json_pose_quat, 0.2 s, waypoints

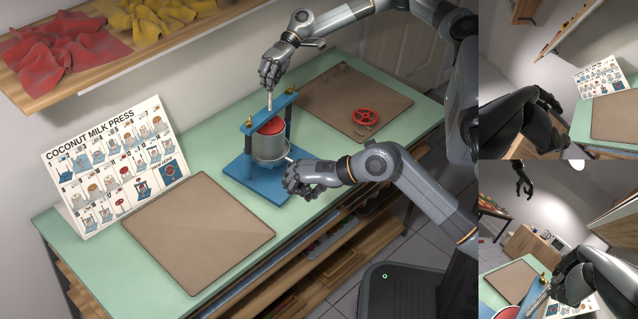R 639 -116 1129, 21 42 -88, 40 79 47, 14, tips 15 32 123, 25 64 125, 6 60 123, -13 40 64. L 490 398 1232, 34 0 -94, -94 0 -34, 24, tips 17 -18 124, 26 -74 125, 6 -44 75, -13 -40 66. Base. Camera 429 1316 2236, 15 -69 -70, -98 -21 0
{"right": {"position": [0.639, -0.116, 1.129], "rotation": [0.056, 0.224, 0.944, 0.235], "gripper": 0.014, "thumb": [0.015, 0.032, 0.123], "index": [0.025, 0.064, 0.125], "middle": [0.006, 0.060, 0.123], "ring": [-0.013, 0.040, 0.064]}, "left": {"position": [0.490, 0.398, 1.232], "rotation": [0.121, -0.695, 0.698, -0.122], "gripper": 0.024, "thumb": [0.017, -0.018, 0.124], "index": [0.026, -0.074, 0.125], "middle": [0.006, -0.044, 0.075], "ring": [-0.013, -0.040, 0.066]}, "base": [0.000, 0.000, 0.000]}

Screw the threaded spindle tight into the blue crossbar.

{"right": {"position": [0.638, -0.114, 1.130], "rotation": [0.089, 0.355, 0.903, 0.225], "gripper": 0.000, "thumb": [0.018, 0.043, 0.120], "index": [0.024, 0.056, 0.123], "middle": [0.006, 0.057, 0.123], "ring": [-0.013, 0.040, 0.062]}, "left": {"position": [0.489, 0.399, 1.232], "index": [0.025, -0.073, 0.125]}, "base": [0.000, 0.000, 0.001]}
